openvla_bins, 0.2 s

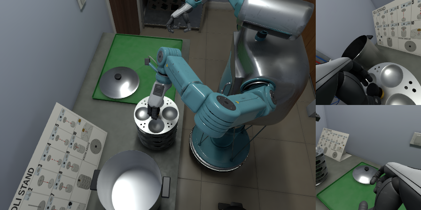R 104 -354 1062, 3 90 44, -100 3 1, 29, tips 17 17 107, 16 77 108, 6 44 74. L -7 17 856, 3 51 86, 35 -81 47, 37, tips 15 -21 124, 21 -73 125, 4 -73 126. Base. Camera 989, -2 -52 -86

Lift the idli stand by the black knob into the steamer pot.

128 128 128 128 128 128 77 128 128 128 128 128 128 128 128 128 129 127 128 125 92 69 98 128 128 128 128 128 128 128 128 128 128 128 128
